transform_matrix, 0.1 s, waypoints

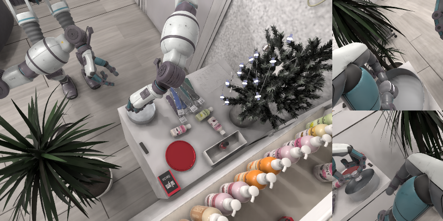R 518 147 54, 61 61 -51, 71 -71 0, 21, tips 21 29 153, 22 87 155, 9 54 93. L 722 189 65, 0 0 -100, 1 100 0, 11, tips 24 -36 133, 26 -79 135, 9 -55 79. Camera 1056 7 932, -28 29 -91, 52 85 11
right matrix: 0.357 0.709 0.608 0.518 0.360 -0.705 0.611 0.147 0.862 0.000 -0.507 0.054; gripper: 0.021; thumb: 0.021 0.029 0.153; index: 0.022 0.087 0.155; middle: 0.009 0.054 0.093
left matrix: -1.000 0.013 -0.002 0.722 0.013 1.000 0.004 0.189 0.002 0.004 -1.000 0.065; gripper: 0.011; thumb: 0.024 -0.036 0.133; index: 0.026 -0.079 0.135; middle: 0.009 -0.055 0.079

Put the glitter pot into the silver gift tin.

right matrix: 0.357 0.704 0.614 0.519 0.357 -0.710 0.607 0.147 0.863 0.003 -0.505 0.054
left matrix: -1.000 0.021 -0.002 0.722 0.021 1.000 0.002 0.189 0.002 0.002 -1.000 0.058; gripper: 0.000; thumb: 0.025 -0.042 0.131; index: 0.027 -0.072 0.133
